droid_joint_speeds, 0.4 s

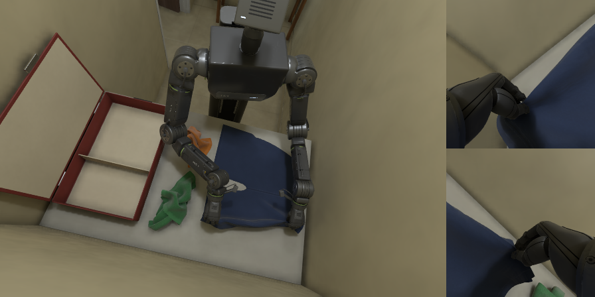R joints 27 15 -43 96 -12 -70 53, 583 -79 102, 28 -3 -96, 95 -10 28, 0, tips 15 33 104, 19 46 105, 7 43 106, -10 39 102, -23 40 92. L joints 15 18 -6 91 16 -54 4, 594 258 65, 21 -1 -98, -98 5 -21, 1, tips 12 -29 105, 18 -42 105, 2 -42 106, -11 -39 102, -23 -40 92. Torso joints 775. Base. Camera 633 -142 1097, -35 9 -93, -1 99 10

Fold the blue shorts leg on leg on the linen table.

[-0.13, 0.07, -0.09, 0.32, -0.27, -0.09, 0.11, 1.00, 0.000, 0.000, 0.000, 0.000, 0.000, 0.000, 0.000, 0.000, 0.000, 0.000, 0.000, 0.000, 0.000, 0.000, 0.000, -0.13, 0.05, 0.04, 0.14, 0.09, 0.14, -0.04, 1.00, 0.000, 0.000, 0.000, 0.000, 0.000, 0.000, 0.000, 0.000, 0.000, 0.000, 0.000, 0.000, 0.000, 0.000, 0.000, 0.000, 0.000, 0.000, 0.000]
